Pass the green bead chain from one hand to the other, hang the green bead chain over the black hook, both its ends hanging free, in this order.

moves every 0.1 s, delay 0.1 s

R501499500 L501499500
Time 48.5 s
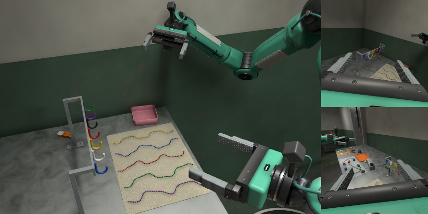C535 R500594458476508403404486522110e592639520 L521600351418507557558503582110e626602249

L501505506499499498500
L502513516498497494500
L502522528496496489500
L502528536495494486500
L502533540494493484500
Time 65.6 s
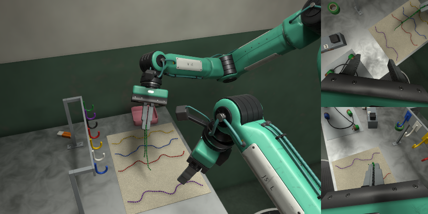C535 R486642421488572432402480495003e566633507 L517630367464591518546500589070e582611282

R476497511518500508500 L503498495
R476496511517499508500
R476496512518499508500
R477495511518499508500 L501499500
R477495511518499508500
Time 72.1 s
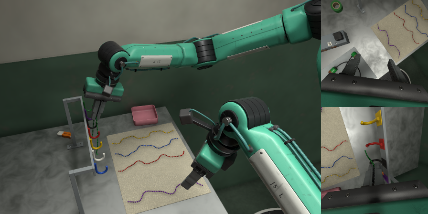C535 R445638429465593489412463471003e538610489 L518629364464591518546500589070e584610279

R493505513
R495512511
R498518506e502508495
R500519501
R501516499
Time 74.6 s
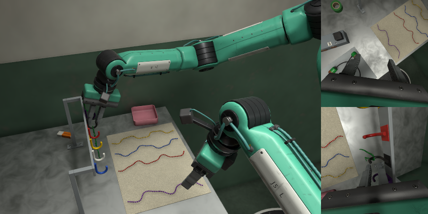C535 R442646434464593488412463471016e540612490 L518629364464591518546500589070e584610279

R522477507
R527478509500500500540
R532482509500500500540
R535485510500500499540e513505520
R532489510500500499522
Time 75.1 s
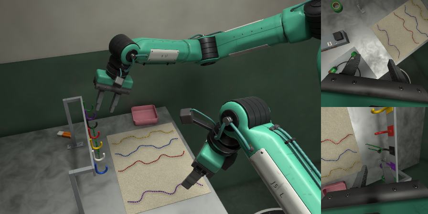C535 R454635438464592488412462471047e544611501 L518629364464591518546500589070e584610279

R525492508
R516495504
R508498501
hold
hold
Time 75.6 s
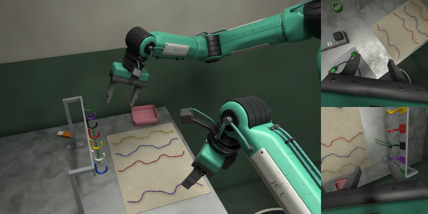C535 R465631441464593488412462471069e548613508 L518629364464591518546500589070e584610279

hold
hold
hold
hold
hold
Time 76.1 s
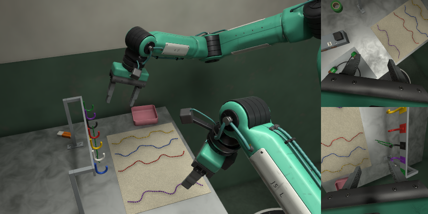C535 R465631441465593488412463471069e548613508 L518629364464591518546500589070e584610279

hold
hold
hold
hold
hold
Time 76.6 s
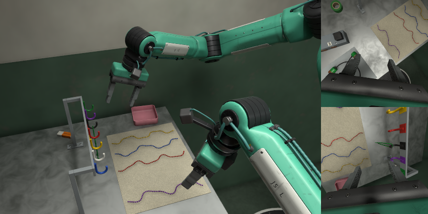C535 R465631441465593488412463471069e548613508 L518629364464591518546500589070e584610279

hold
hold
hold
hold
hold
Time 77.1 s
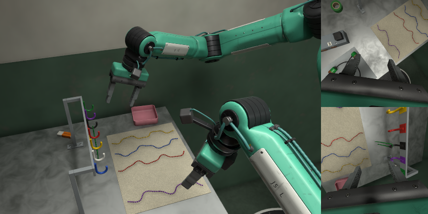C535 R465631441464593488412463471069e548613508 L518629364464591518546500589070e584610279

hold
hold
hold
hold
hold
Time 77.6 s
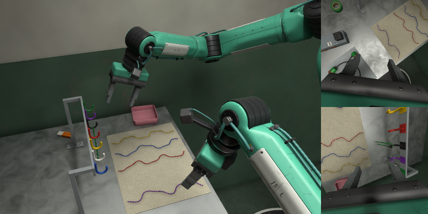C535 R465631441465593488412463471069e548613508 L518629364464591518546500589070e584610279

hold
hold
hold
hold
hold
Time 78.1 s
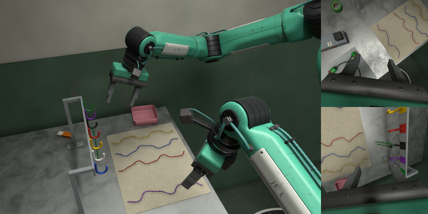C535 R465631441465593488412463471069e548613508 L518629364464591518546500589070e584610279

done
